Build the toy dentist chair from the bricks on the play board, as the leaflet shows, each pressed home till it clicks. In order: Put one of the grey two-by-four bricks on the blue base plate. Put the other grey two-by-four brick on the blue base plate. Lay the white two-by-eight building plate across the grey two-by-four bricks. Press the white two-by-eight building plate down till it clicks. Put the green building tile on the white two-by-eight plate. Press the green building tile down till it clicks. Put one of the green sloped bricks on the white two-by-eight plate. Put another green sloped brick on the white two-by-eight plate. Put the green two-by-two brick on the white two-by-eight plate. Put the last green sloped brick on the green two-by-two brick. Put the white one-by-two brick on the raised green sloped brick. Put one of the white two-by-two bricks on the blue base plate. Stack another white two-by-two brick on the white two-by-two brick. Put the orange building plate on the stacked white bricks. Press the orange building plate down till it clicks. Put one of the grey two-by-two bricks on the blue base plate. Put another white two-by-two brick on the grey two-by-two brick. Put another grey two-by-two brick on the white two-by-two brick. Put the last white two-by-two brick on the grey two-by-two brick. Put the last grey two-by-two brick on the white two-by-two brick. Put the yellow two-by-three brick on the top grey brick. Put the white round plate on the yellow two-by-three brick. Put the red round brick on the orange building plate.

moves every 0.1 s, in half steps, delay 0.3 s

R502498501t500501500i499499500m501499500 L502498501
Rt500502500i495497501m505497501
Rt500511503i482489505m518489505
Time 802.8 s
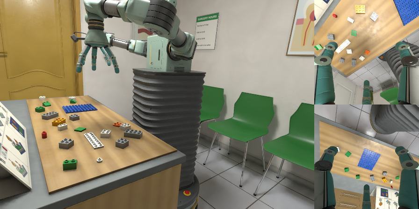C514 R408507527500600500546500411142t500418647i571541647m429541647e395464594 L438510442500600500454500589142t500582647i571459647m429459647e500464412

Rt500512503i482489505m518490505
Rt500512503i481489504m519489504
Rt500508501i481490502m519489502
Rt500507501i481490501m519489501
Rt500507500i481490499m518489499
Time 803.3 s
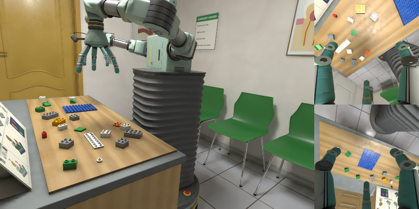C514 R407507527500600500546500411121t500427649i558533651m442533651e395464594 L438510442500600500454500589142t500582647i571459647m429459647e500464412

Rt500507500i483490498m517491498
Rt500508499i488493497m512493497
Rt500510499i491494497m509495497
Rt500510498i494496497m507496497
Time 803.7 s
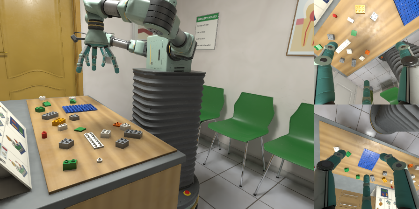C514 R407507527500600500546500411082t500437650i536521652m464521652e395464594 L438510442500600500454500589142t500582647i571459647m429459647e500464412

Rt500510497i495497497m505497497
hold
hold
hold
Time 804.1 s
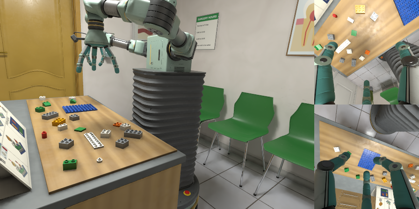C514 R407507527500600500546500411054t500448649i523513649m477513649e395464594 L438510442500600500454500589142t500582647i571459647m429459647e500464412

hold
R505496504
hold
hold
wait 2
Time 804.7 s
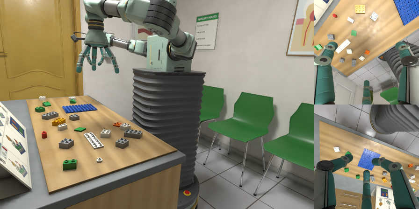C514 R408507527500600500546500411045t500455647i520512647m480511647e395464594 L438510442500600500454500589142t500582647i571459647m429459647e500464412

B500501503
B501505511
R502496501 B503509522
B505514533
B506519543
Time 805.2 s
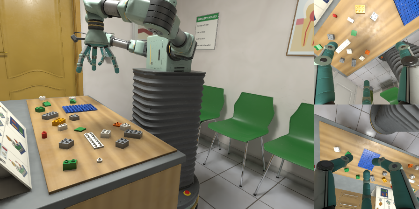C514 R408506527500600500546500411045t500455647i520512647m480511647e395464594 L438510441500600500454500589142t500582647i571459647m429459647e501464412

B507524553
B507527561
B508530569
B508533575
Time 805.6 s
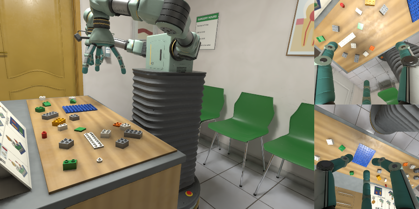C514 R411506513500600500553499415045t500455647i520512647m480511647e393464577 L448510430500600500447500585142t500582647i571459647m429459647e513464405

B509535579
R504498501 B509536582
B509536584
B509537584
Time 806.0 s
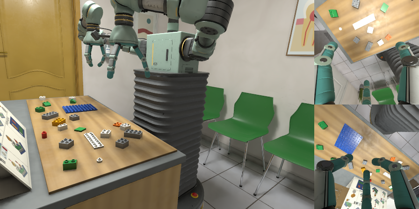C514 R423506480500600500568500427045t500455647i520512647m480511647e392464541 L475510406500600500431500573142t500582647i571459647m429459647e544464395

B509536582
B509534579
B508532574
L498496506 B507530568
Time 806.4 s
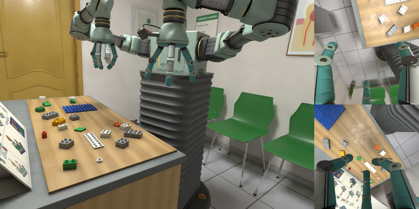C514 R446506444500600500584500445045t500455647i520512647m480511647e402464496 L514510385500600500416500554142t500582647i571459647m429459647e584464390

B507526560
B506522551
B505518542
B504514531
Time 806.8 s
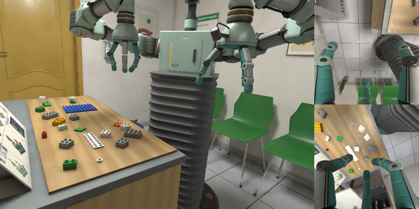C514 R474506417500600500593500465045t500455647i520512647m480511647e419464459 L553510374500600500406500535142t500582647i571459647m429459647e620464394

B503509520
B501504509
hold
hold
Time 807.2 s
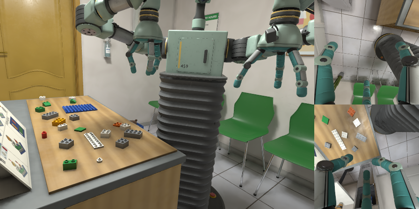C514 R492506405500600500597500477045t500455647i520512647m480511647e433464439 L577510372500600500403500523142t500582647i571459647m429459647e640463400

hold
hold
hold
R473486514
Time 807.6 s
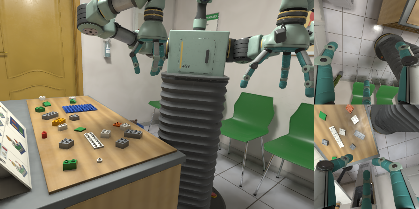C514 R494506404500600500598500478045t500455647i520512647m480511647e435464437 L579510372500600500402500522142t500582647i571459647m429459647e642463401

R438480529
R396492549
R370518562500502500500
R355540568 L496496505
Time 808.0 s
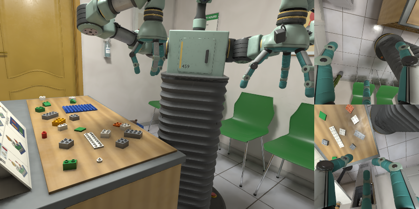C514 R494506404500600500598500478045t500455647i520512647m480511647e434464437 L579510372500600500402500522142t500582647i571459647m429459647e642464401

R352548568500502500500
R352548568500502500500
R353548566500504500500
R355548568
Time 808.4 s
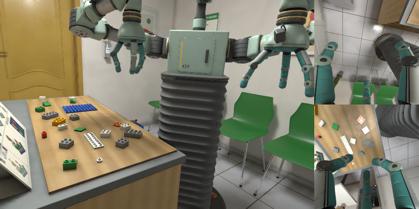C514 R473508413500600500597500477045t500455647i520512647m480511647e419466454 L579510372500600500402500522142t500582647i571459647m429459647e642464401

R355548568
R355546568500502503500
R353546566500504503500
R355546565
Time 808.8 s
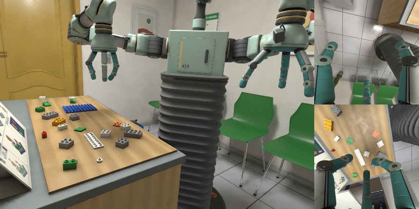C514 R448517424501600500597499476045t500455647i520512647m480511647e407473480 L579510372500600500402500522142t500582647i571459647m429459647e642464401

R355546565500504500500
R356546566
R355548568499504502500
R358552567
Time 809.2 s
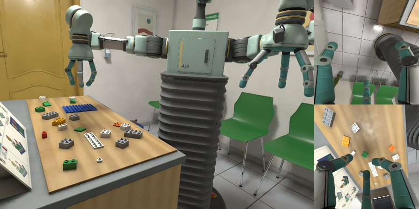C514 R422525436501600500597499474045t500455647i520512647m480511647e403478503 L579510372500600500402500522142t500582647i571459647m429459647e642464401

R366562564500502503500
R397584548
R434604531
R470602514
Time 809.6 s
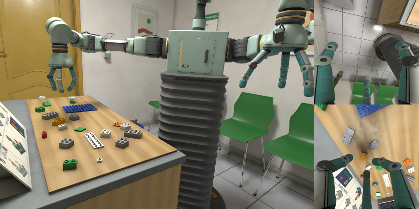C514 R396534447501600500596499472045t500455647i520512647m480511647e404481517 L579510372500600500402500522142t500582647i571459647m429459647e642464401

R491582505
R502550501
R504526501
hold
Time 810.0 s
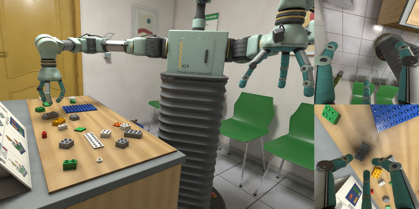C514 R382551454501600500596499472045t500455647i520512647m480511647e404482520 L579510372500600500402500522142t500582647i571459647m429459647e642464401

R502502501
R502498501
hold
hold
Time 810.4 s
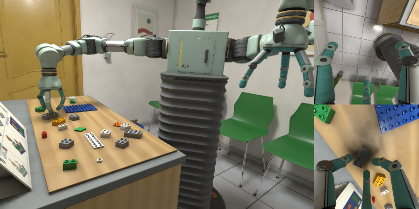C514 R381558454500600500596500472045t500455647i520512647m480511647e404483519 L579510372500600500402500522142t500582647i571459647m429459647e642464401

hold
hold
R504494501
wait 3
R504520501t500504500i496498500m504498500
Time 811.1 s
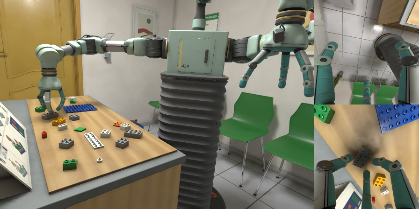C514 R381558454500600500596500472045t500455647i520512647m480511647e404483519 L579510372500600500402500522142t500582647i571459647m429459647e642464401

R506542502t500505500i495497500m505497500
R506544502t500505500i495497500
Rt500505500i495497500m505497500
R502506501t500501500i495497500m505497500
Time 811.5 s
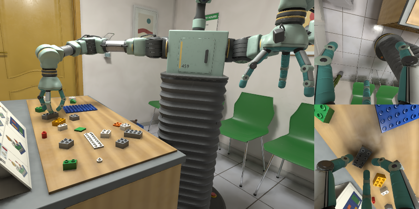C514 R382560454500600500596500472041t500456647i519511647m482511647e404483519 L579510372500600500402500522142t500582647i571459647m429459647e642464401

Rt500499500i495497500m505497500
Ri495497500m505497500
Ri494497499m506497499
Ri494497499m506497499
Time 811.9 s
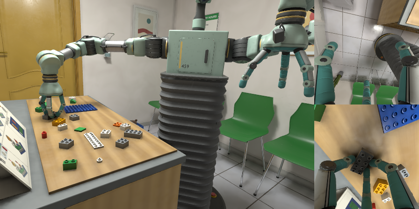C514 R382565454500600500596500472030t500461647i513508647m487507647e404483518 L579510372500600500402500522142t500582647i571459647m429459647e642464401

Ri494496500m505497500
Rt500502500i498498499m502498499
Rt500507499i493496495m507496495
Rt500512497i488493491m512493491
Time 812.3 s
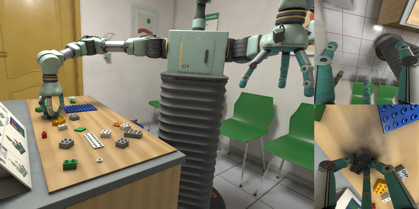C514 R382565454500600500596500472023t500459647i507505647m493505647e404483518 L579510372500600500402500522142t500582647i571459647m429459647e642464401

R503492505t500513497i487492491m513493491
R508466522500504500500t500513497i487492491
R516442547500510500500m513493492
R529444588500526500500e523496596 Le498500499
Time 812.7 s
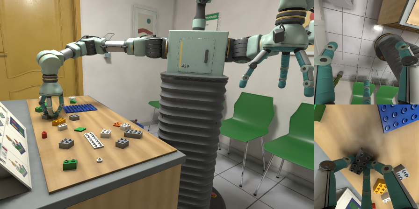C514 R382565454500600500596500472019t500460647i506504646m494503646e404483517 L579510372500600500402500522142t500582647i571459647m429459647e642464401

R540464625500542500500e536504624
R547486649500558500500
R549496656500566500500
R547498652500566500500
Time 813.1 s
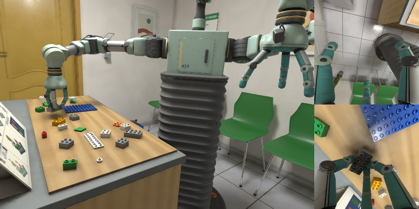C514 R385557463500600500593500463019t500461647i506504646m494503646e406482526 L579510372500600500402500522142t500582647i571459647m429459647e642464401

R546498640500560500500e578504623
R539498617501546498500e570508598
R531500589501532498500e557508572
R520504560501518498500e537504543
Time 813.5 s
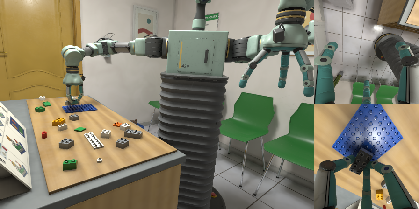C514 R393557490500600499573500431019t500461647i506504646m494503646e416483551 L579510373500600500402500522142t500582647i571459647m429459647e642464401

R514508540500510500500e526500529
R508512522
R504514511
R502512504
